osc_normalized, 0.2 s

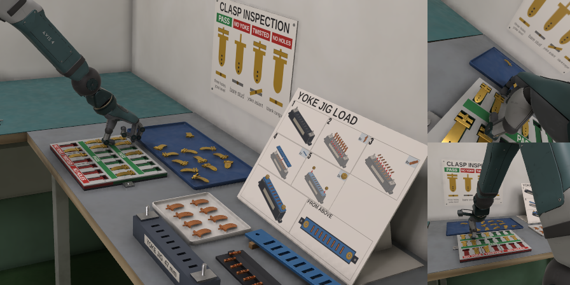R 348 -453 12, 11 4 -99, 37 -93 0, 30, tips 16 16 107, 16 78 107, 6 45 64. Base. Camera -1359 -509 672, 93 -11 -35, -10 -99 6

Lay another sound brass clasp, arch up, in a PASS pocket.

[0.011, -0.006, 0.068, 0.008, 0.011, 0.016, 0.24, -0.003, -0.029, 0.027, -0.007, 0.031, 0.050, 0.000, 0.000, 0.013, 0.000, 0.000, 0.000]
